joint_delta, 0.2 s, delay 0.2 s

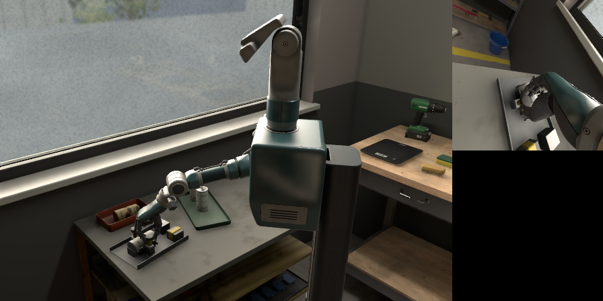R joints 8 53 -27 96 46 -43 8, 498 -291 898, -1 -1 -100, 96 29 -1, 20, tips 16 30 124, 24 65 125, 6 65 125, -10 41 57, -21 41 52. Torso joints 873. Base. Camera 30 973 1800, 14 -91 -39, -99 -16 1

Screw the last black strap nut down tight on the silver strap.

R456301611557069217969485t501512497i499494498m500492497r500502499l500501499 B500500500
